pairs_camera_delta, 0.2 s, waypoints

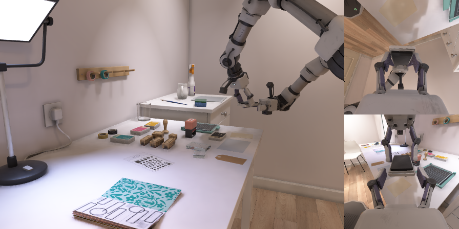R 359 -35 1201, -85 11 -51, -52 -18 83, 75. L 326 -56 1176, 42 80 43, -52 -18 83, 54. Camera 1090, 0 -98 -21

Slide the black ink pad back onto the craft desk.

R: position x=+33 y=-6 z=+20 | L: position x=-39 y=-1 z=-18 rotation rx=+0.2 ry=-2.7 rz=-0.6 grip=-10
